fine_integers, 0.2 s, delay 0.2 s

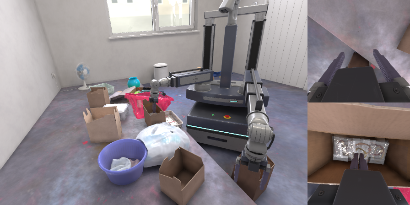R 364 -480 126, 8 -7 -99, -71 -71 0, 3. L 793 169 125, 0 0 -100, 0 -100 0, 80. Camera 1365 75 706, -81 -44 -39, -45 89 -7
36400,-48048,12612,28612,-11888,1553,291,79269,16946,12483,-31406,-3,14,8000

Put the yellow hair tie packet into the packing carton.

36402,-48047,12612,28611,-11886,1549,3841,79268,16946,12505,-31409,-3,8,8000
